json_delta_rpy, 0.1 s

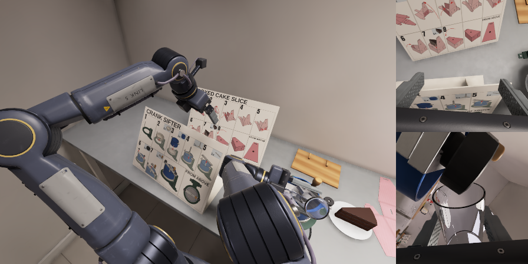R 404 -63 263, 12 -99 -1, 65 7 75, 56. L 460 330 357, 49 -9 -87, -17 -98 0, 110. Base. Head 35 42. Camera 41 51 722, 61 43 -67, 57 -82 0

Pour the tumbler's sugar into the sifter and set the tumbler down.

{"right": {"position": {"x": -3.2, "y": -1.0, "z": -0.3}, "rotation": {"roll": 1.7, "pitch": -3.5, "yaw": 0.2}, "grip": 0.42}}
